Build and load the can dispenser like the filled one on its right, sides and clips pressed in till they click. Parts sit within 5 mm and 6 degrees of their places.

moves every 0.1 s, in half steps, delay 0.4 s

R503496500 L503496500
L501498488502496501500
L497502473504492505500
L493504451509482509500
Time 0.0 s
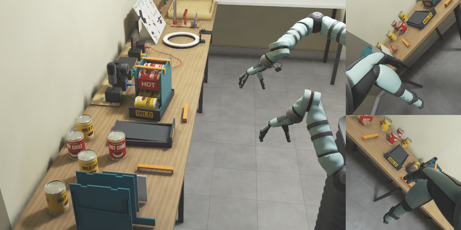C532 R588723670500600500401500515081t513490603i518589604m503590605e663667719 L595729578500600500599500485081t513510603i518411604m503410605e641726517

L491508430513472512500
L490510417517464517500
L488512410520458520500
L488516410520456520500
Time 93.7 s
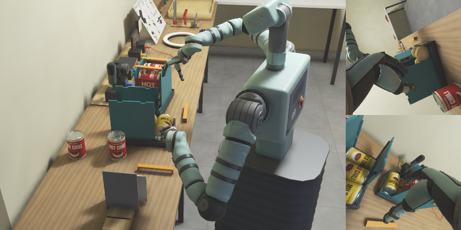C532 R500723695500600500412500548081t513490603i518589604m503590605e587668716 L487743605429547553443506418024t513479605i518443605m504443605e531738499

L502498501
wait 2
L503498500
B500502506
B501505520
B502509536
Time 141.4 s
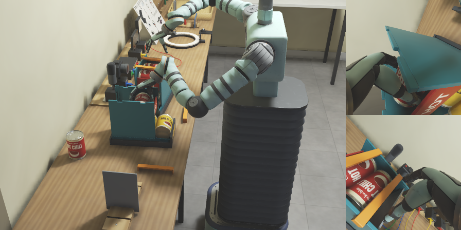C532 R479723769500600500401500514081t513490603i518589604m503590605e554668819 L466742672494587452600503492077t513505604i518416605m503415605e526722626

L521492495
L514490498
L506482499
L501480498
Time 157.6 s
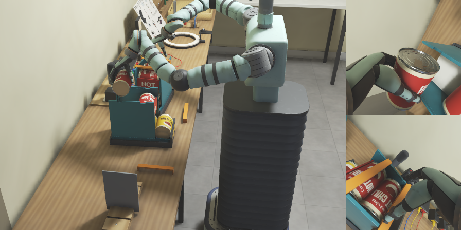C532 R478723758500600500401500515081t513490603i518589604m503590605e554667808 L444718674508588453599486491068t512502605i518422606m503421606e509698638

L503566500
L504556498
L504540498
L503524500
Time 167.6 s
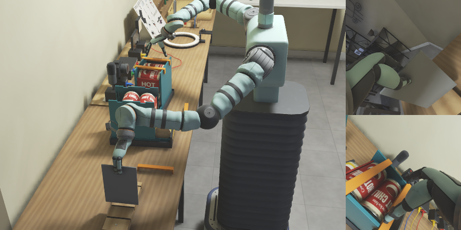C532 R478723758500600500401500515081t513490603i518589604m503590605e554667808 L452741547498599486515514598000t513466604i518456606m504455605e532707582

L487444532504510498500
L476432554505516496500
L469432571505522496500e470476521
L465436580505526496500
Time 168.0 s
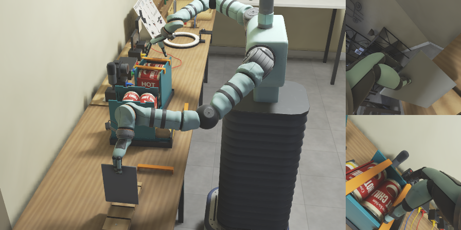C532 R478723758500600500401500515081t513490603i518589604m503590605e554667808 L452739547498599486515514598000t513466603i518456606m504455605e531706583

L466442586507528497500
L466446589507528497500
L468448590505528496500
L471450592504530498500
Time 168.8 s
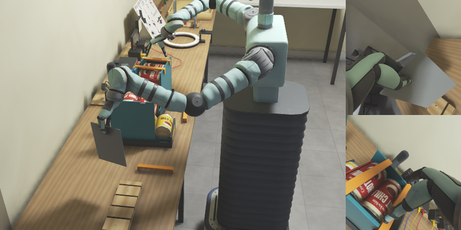C532 R478723758500600500401500515081t513490603i518589604m503590605e554667808 L438715578500600494547505588000t513466603i518456606m504455605e520698593

L486454596502532501500
L486454598502534501500
L489454598499534502500t506462473i497531480m501517490
L494454599499534502500
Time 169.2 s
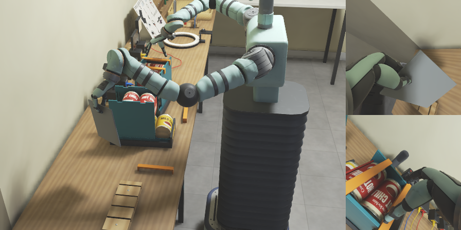C532 R478723758500600500401500515081t513490603i518589604m503590605e554668808 L432705599500600496567502575000t513466603i518456606m504455605e514693602

L498456599498534503500
L502458600498534503500
L508460599497534505500
L512462600495536507500
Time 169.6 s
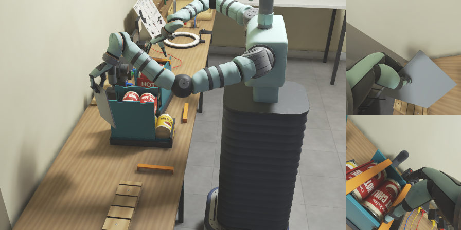C532 R478723758500600500401500515081t513490603i518589604m503590605e554668808 L428696620499600496583503555000t513466604i518456606m504455605e509688611

L515466599495536507500e496482534
L518472599495536507500
L523482595494536508500
L525492589494534508500
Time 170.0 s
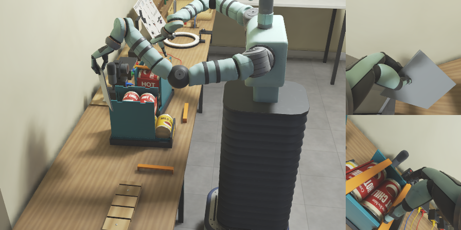C532 R478723758500600500401500515081t513490603i518589604m503590605e554668808 L427687643495600494595507532000t513466604i518456606m503456605e507684621

L524508573495528507500
L520522554495520507500
L514526529498512503500
L507522510500506500500
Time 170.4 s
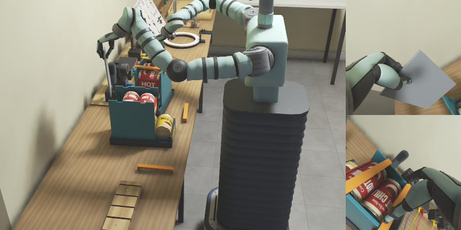C532 R478723758500600500401500515081t513490603i518589604m503590605e554667808 L430682665488599492599513504000t513466604i518456606m503456605e506682629

L504512501
L504502498
hold
hold
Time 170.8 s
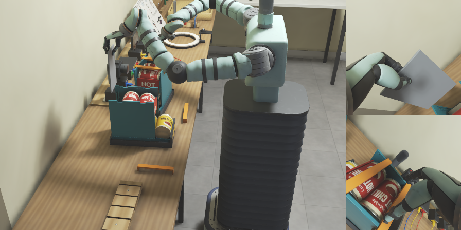C532 R478723759500600500401500515081t513490603i518589604m503590605e554667808 L434686678482598490598517487000t513466604i518456606m503456605e506686632

hold
hold
L503496495
L502496494
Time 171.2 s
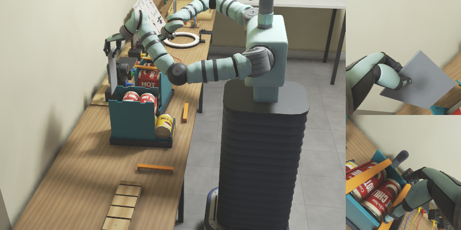C532 R478723758500600500401500515081t513490603i518589604m503590605e554667808 L434688678482598491598517486000t513466604i518456606m503456605e507687632

Lt505462474i497531479m502516489
hold
L504496498
hold
L504498498500502503500
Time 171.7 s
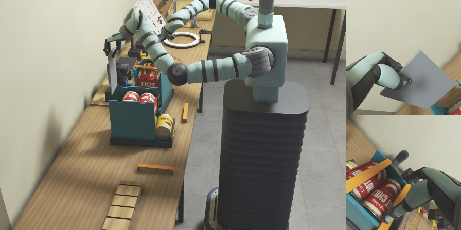C532 R478723758500600500401500515081t513490603i518589604m503590605e554667808 L434688678482598491598516486000t513466604i518456606m503456605e507688631

L502498497500506503500
L502500497502506501500
L504506498502504501500
L503512500
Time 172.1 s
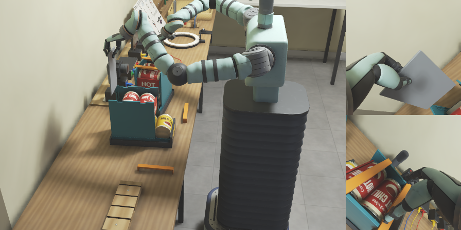C532 R478723758500600500401500515081t513490603i518589604m503590605e554667808 L434688678482598491598516486000t513466604i518456606m503456605e507688631

L501516498
L503514502
L506504509
L504498508503500500500
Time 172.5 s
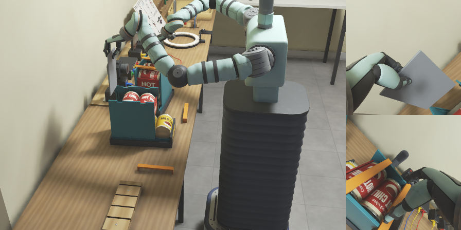C532 R478723758500600500401500515081t513490603i518589604m503590605e554667808 L434689678480598492597518483000t513466604i518456606m503456605e507689630

L502500494508500499500
L501504481513500499500
L501506474513500499500
L500510476511500498500
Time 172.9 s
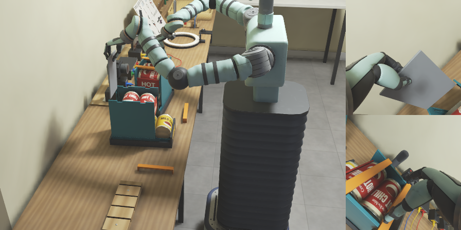C532 R478723758500600500401500515081t513490603i518589604m503590605e554667808 L434693679480598492597518483000t513466604i518456606m503456605e507691630

L500518486
L503520492
L504522498
L503518500
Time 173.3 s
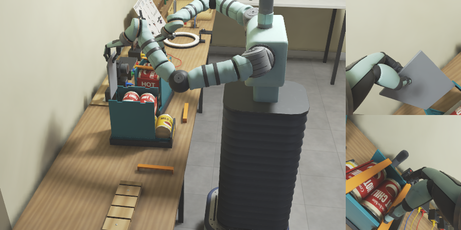C532 R478723758500600500401500515081t513490603i518589604m503590605e554667808 L433694677481598500597519484000t513466604i518456606m503456605e508694626

hold
hold
hold
L504512498
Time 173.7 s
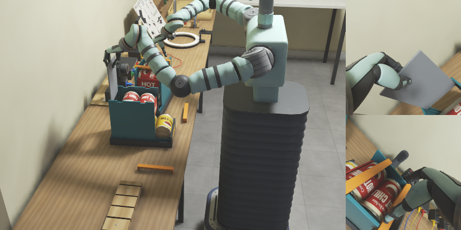C532 R478723758500600500401500515081t513490603i518589604m503590605e554667808 L433699675482598502597518485000t513466604i518456606m503456605e509697624

L503528500
L501544498
L502556497
L504562498
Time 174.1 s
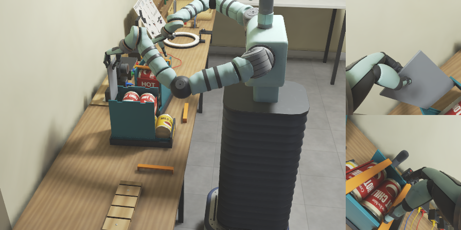C532 R478723758500600500401500515081t513490603i518589604m503590605e554667808 L433700675482598502597518485000t513466604i518456606m503456605e510698624

L503564500
L503564500e513524492
L503564500
L502564497
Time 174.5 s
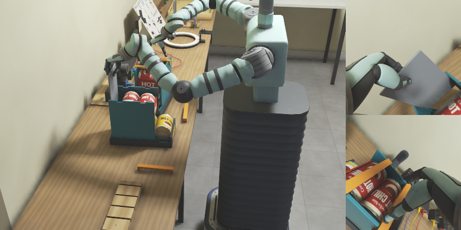C532 R478723758500600500401500515081t513490603i518589604m503590605e554667808 L433710675482598502597518485000t513466604i518456606m503456605e512703622

L504562498
L503552500
L501542498
L503530500
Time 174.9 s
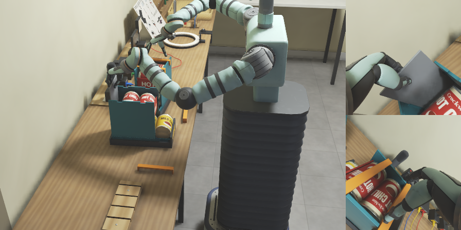C532 R478723758500600500401500515081t513490603i518589604m503590605e554667808 L433725675482598502597518485000t513466604i518456606m503456605e515710621

L503516500t502470483i498525485m502513492
L502506497t500489496i499509496m501505498
Lt500501500i500499500m500499500
Li500498500m500498500
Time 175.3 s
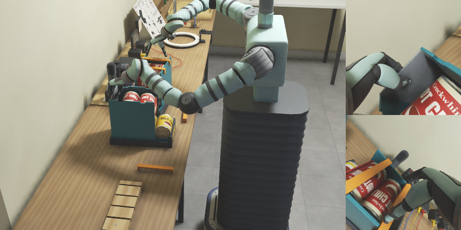C532 R478723758500600500401500515081t513490603i518589604m503590605e554667808 L433738675482598502597518485000t513466604i518456606m503456605e518715621

Lt500501500i500498500m500498500
Lt500501500i500498500m500498500
L503496500t500505500i500494500m500494500
Lt500510500i500490499m500491500
